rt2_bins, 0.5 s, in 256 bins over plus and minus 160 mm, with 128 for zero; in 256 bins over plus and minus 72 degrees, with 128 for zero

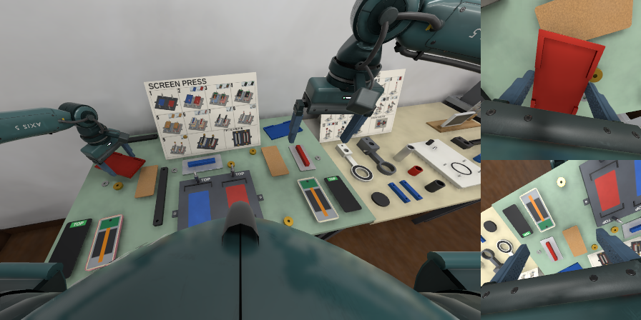R 378 -176 285, 0 0 -100, 0 100 0, 110. L 479 440 63, 0 0 -100, -95 30 0, 84. Base. Head 0 50. Camera 106 0 527, 64 0 -77, 0 -100 0

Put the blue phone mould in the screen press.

0 128 128 128 128 128 128 0 128 128 128 128 128 128 70 144 112 146 128 128
